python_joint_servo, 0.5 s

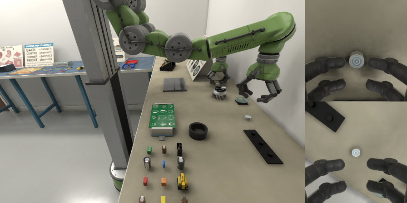R joints 7 22 44 38 132 131 -6, 616 -262 106, 0 0 -100, -66 75 0, 29, tips 18 -23 130, 18 23 131, -18 23 130, -18 -23 131. L joints -9 20 32 42 38 -115 46, 597 116 10, 0 0 -100, -100 2 0, 29, tips 18 23 131, 18 -22 131, -18 -23 131, -18 22 130. Torso joints 774. Base. Camera 273 -784 413, -12 85 -51, 99 9 -8
right.servo_j([0.118, 0.383, 0.770, 0.668, 2.307, 2.286, -0.101])
right.gripper.move(0.029)
right.move_thumb(0.018, -0.023, 0.130)
right.move_index(0.018, 0.023, 0.131)
right.move_middle(-0.018, 0.023, 0.130)
right.move_ring(-0.018, -0.023, 0.131)
left.servo_j([-0.156, 0.352, 0.557, 0.732, 0.667, -2.009, 0.799])
left.gripper.move(0.029)
left.move_thumb(0.018, 0.023, 0.131)
left.move_index(0.018, -0.022, 0.131)
left.move_middle(-0.018, -0.023, 0.131)
left.move_ring(-0.018, 0.022, 0.130)
torso.move(0.774)
base.move(0.000, 0.000, 0.000)

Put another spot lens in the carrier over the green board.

left.gripper.move(0.013)
left.move_thumb(0.018, 0.015, 0.131)
left.move_index(0.018, -0.013, 0.131)
left.move_middle(-0.018, -0.013, 0.131)
left.move_ring(-0.018, 0.013, 0.130)
